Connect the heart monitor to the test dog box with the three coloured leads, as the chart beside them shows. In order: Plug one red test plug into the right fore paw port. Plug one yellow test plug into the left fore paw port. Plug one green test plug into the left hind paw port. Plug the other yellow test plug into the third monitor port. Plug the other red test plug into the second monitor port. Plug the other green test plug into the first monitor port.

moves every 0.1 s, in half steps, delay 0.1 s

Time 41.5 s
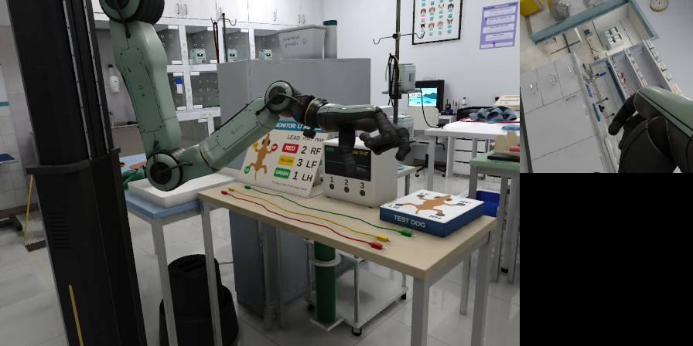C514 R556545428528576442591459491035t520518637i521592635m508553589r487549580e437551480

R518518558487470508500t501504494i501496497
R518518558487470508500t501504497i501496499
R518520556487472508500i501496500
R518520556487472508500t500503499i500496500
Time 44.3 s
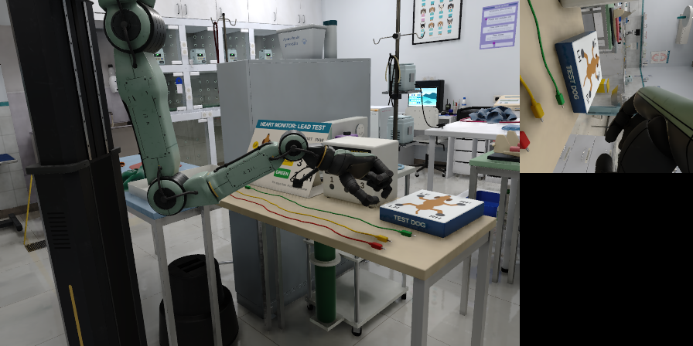C514 R570577468555564446577486562009t522536629i524576631m508552589r487549580e435568482

R500538500e500540500
R500536500e502540500
R500538500e502540500
R500540500e500540500
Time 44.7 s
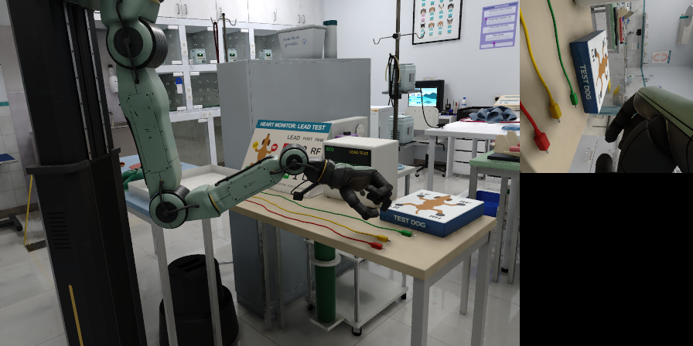C514 R570586468555564446577486562009t522536629i524576631m508552589r487549580e435577482

R500540500e500540500
R500536500e502540500
R500526500e504540499
R500512500e504524499
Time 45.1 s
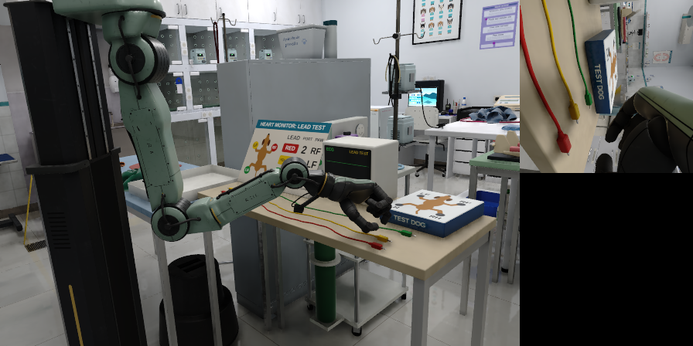C514 R569594468555564446577486562009t522536629i524576631m508552589r487549580e435586482

hold
hold
hold
hold
R501510496
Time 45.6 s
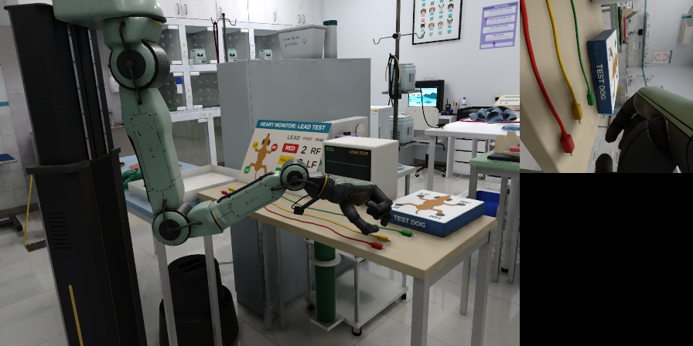C514 R570595468555564446577486562009t522536629i524576631m508552589r487549580e436589482

R503518494
R505530489500502500500
R506538487500504500500
R505540489
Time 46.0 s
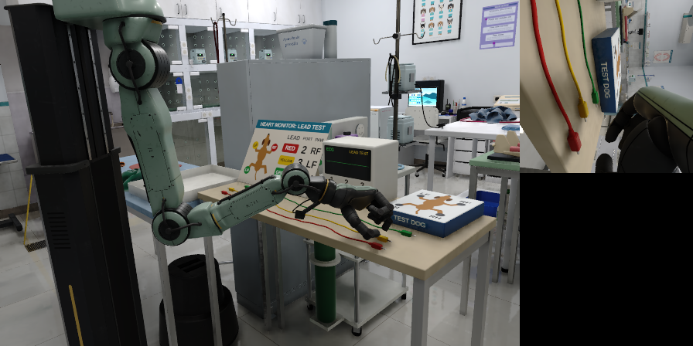C514 R570598466555564446577486562009t522536629i524576631m508552590r487549580e435589482

R503534496500502500500
R498526502
R495518509
R488508514
